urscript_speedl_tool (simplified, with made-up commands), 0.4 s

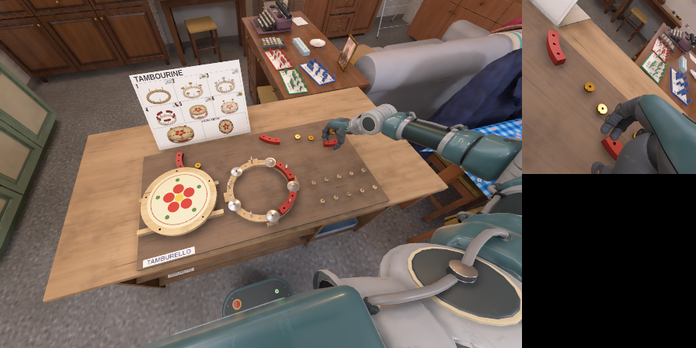R 271 577 511, -1 100 -1, -42 0 91, 36, tips 15 21 124, 24 72 125, 6 72 126, -10 40 66, -22 39 59. Base. Camera 680, 0 84 54, 100 0 0

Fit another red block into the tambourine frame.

speedl(in_tool([-0.152, 0.087, 0.066, -0.01, -0.01, 0.39]), a=5)
rq_move(159)
set_thumb([0.000, 0.000, 0.000])
set_index([0.000, 0.000, 0.000])
set_middle([0.000, 0.000, 0.000])
set_ring([0.000, 0.000, 0.000])
set_little([0.000, 0.000, 0.000])
set_base([0.000, 0.000, 0.000])
